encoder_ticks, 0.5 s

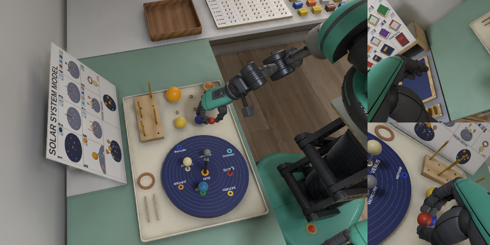R joints 22 28 -16 131 7 -106 45, 465 -222 102, -1 0 -100, 93 -37 -1, 19, tips 15 29 125, 23 62 126, 6 62 125, -10 42 60, -21 40 54. L joints 71 76 -25 136 81 -100 52, 404 252 320, 0 0 -100, -100 -1 0, 96, tips 15 12 123, 21 -106 124, 4 -106 125, -12 -107 122, -28 -104 102. Torso joints 203. Base. Camera 717 257 911, -17 -52 -84, -94 34 -2
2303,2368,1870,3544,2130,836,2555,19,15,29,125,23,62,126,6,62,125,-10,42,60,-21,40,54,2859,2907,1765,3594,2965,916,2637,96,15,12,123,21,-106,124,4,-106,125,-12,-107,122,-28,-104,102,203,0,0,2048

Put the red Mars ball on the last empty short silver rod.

2382,2320,1765,3535,2206,865,2438,4,16,34,123,23,57,125,7,61,124,-10,42,59,-21,41,54,2858,2908,1765,3594,2965,917,2637,96,15,12,123,21,-106,124,4,-106,125,-12,-107,122,-28,-104,102,203,0,0,2048
